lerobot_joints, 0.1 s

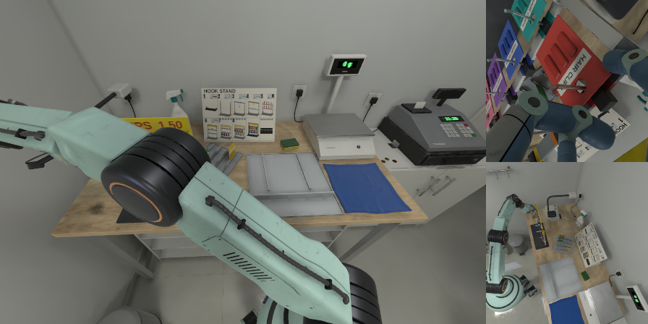R joints -39 43 48 -35 73 73, 622 330 288, 48 -25 -84, 74 -39 54, 59, tips 0 29 103, 37 21 147, -36 21 147. Torso joints 303. Base. Camera 40 168 678, 60 -37 -71, -52 -85 0
{"j1.pos": -38.7, "j2.pos": 42.9, "j3.pos": 48.3, "j4.pos": -35.2, "j5.pos": 72.5, "j6.pos": 73.0, "grip.pos": 41, "thumb_x.pos": 0.0, "thumb_y.pos": 28.6, "thumb_z.pos": 102.5, "index_x.pos": 36.6, "index_y.pos": 21.1, "index_z.pos": 147.2, "middle_x.pos": -35.9, "middle_y.pos": 20.8, "middle_z.pos": 147.1, "t1.pos": 302.5, "forward.pos": 0.0, "left.pos": 0.0, "turn_left.pos": 0.0}

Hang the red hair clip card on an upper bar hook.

{"j1.pos": -38.8, "j2.pos": 42.8, "j3.pos": 48.3, "j4.pos": -35.3, "j5.pos": 72.5, "j6.pos": 73.1, "grip.pos": 45, "thumb_x.pos": 0.0, "thumb_y.pos": 28.5, "thumb_z.pos": 102.6, "index_x.pos": 40.6, "index_y.pos": 23.1, "index_z.pos": 147.2, "middle_x.pos": -39.9, "middle_y.pos": 22.8, "middle_z.pos": 147.1, "t1.pos": 302.5, "forward.pos": 0.0, "left.pos": 0.0, "turn_left.pos": 0.0}
